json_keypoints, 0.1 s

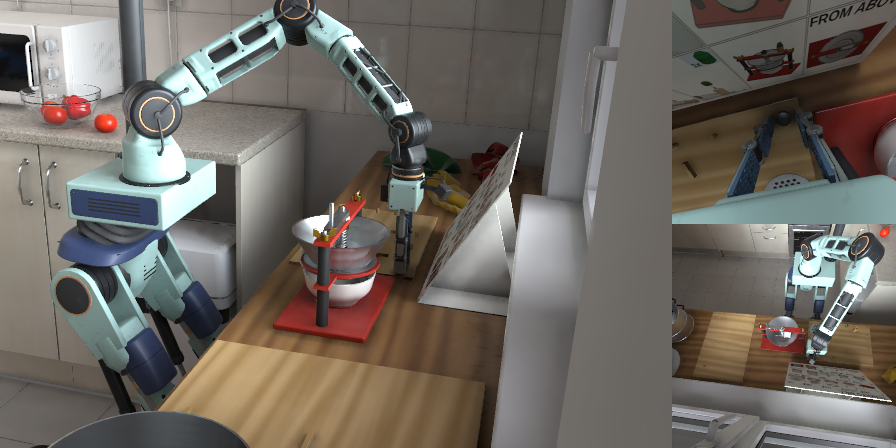R 563 63 33, 1 0 -100, 1 -100 0, 38. Base. Camera 794 -1444 663, -23 91 -34, 97 26 3
{"arm": {"points": [561.9, 63.2, 153.1, 562.6, 92.1, 33.1, 563.0, 33.9, 33.2]}, "base": [0.0, 0.0, 0.000]}

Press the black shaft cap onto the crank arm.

{"arm": {"points": [561.9, 62.9, 153.4, 562.8, 91.8, 33.4, 563.2, 33.6, 33.5]}, "base": [0.1, -0.1, 0.000]}
